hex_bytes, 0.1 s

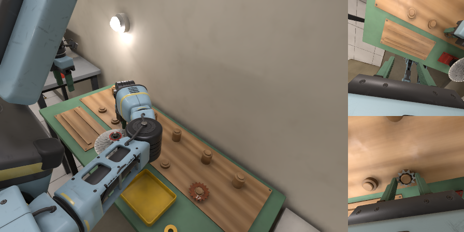R -146 627 664, 0 100 -1, 73 -1 -68, 48. L -385 431 683, 1 100 0, 83 -1 -55, 60. Base. Camera 652, 6 62 78, 100 -10 0

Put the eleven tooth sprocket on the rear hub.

7E581878A7FE7FD7E2AF580080080080080080073F800800800
